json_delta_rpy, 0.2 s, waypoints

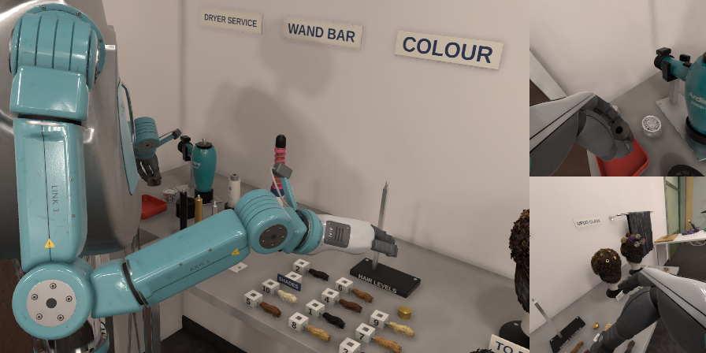R 478 -265 1037, 48 69 -55, 83 -55 4, 96, tips 15 -12 123, 21 106 124, 4 106 125. L 214 500 860, 33 17 -93, 46 -89 0, 30, tips 15 -23 124, 21 -68 126, 4 -68 125. Base. Camera 98 -969 1447, 28 89 -36, 96 -28 5

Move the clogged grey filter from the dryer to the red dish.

{"right": {"position": {"x": 0.0, "y": 0.3, "z": -0.3}}, "left": {"position": {"x": -25.7, "y": -7.6, "z": -30.5}, "rotation": {"roll": 0.2, "pitch": -0.1, "yaw": 1.8}, "grip": 0.16, "thumb": {"thumb_x": 0.8, "thumb_y": -11.0, "thumb_z": -2.5}, "index": {"index_x": -0.4, "index_y": 8.8, "index_z": -2.0}, "middle": {"middle_x": 0.2, "middle_y": 4.5, "middle_z": -1.2}}, "base": {"forward": -0.1, "left": -0.1, "turn_left": 0.0}}
